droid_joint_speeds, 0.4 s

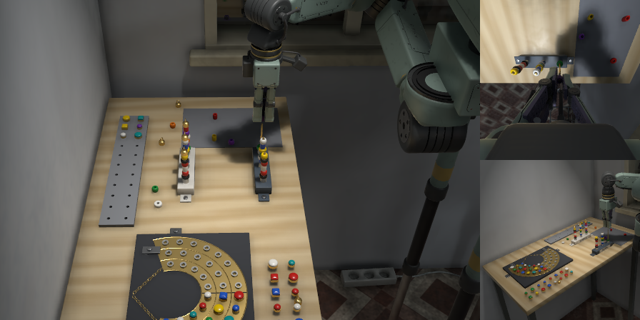R joints 89 107 -67 125 -63 98 -139, 550 -133 938, 0 0 -100, 0 -100 0, 8. Torso joints 582. Camera 652 953 1731, -4 -76 -65, -100 3 2

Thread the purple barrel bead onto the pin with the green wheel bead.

[-0.01, -0.02, -0.05, 0.02, -0.05, -0.03, 0.01, 1.00, 0.000]
